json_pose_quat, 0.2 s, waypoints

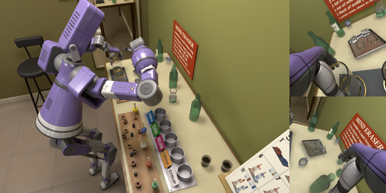R 430 -200 270, 1 0 -100, 94 33 1, 96, tips 15 -12 123, 21 106 124, 4 107 125, -13 107 122. L 468 171 126, 0 0 -100, -100 8 0, 73, tips 15 1 125, 21 -87 125, 4 -88 125, -13 -83 122. Base. Camera -255 -922 956, 49 54 -69, 71 -70 -4
{"right": {"position": [0.430, -0.200, 0.270], "rotation": [0.003, 0.577, 0.817, 0.001], "gripper": 0.096, "thumb": [0.015, -0.012, 0.123], "index": [0.021, 0.106, 0.124], "middle": [0.004, 0.107, 0.125], "ring": [-0.013, 0.107, 0.122]}, "left": {"position": [0.468, 0.171, 0.126], "rotation": [0.001, 0.678, -0.735, -0.002], "gripper": 0.073, "thumb": [0.015, 0.001, 0.125], "index": [0.021, -0.087, 0.125], "middle": [0.004, -0.088, 0.125], "ring": [-0.013, -0.083, 0.122]}, "base": [0.000, 0.000, 0.000]}

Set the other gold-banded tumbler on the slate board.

{"right": {"position": [0.429, -0.200, 0.270], "thumb": [0.015, -0.012, 0.124]}, "left": {"position": [0.468, 0.170, 0.120], "gripper": 0.059, "thumb": [0.015, -0.015, 0.127], "index": [0.020, -0.073, 0.124], "middle": [0.004, -0.081, 0.124], "ring": [-0.012, -0.080, 0.122]}}
